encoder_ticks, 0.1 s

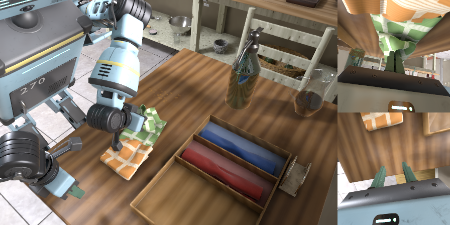R joints 138 51 -101 107 107 -75 -37, 509 -205 860, 0 26 -97, 100 2 0, 45. L joints 150 -8 -132 88 -62 98 172, 466 107 828, -9 74 -67, -99 -12 0, 2. Torso joints 288. Base. Camera 897 -307 1446, -43 56 -71, 80 60 0
3619,2632,901,3269,3264,1191,1623,45,3757,1961,548,3047,1341,3168,4000,2,288,0,0,2048

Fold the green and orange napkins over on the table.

3619,2632,901,3269,3264,1191,1623,45,3752,1955,554,3036,1342,3163,4001,5,288,0,0,2048
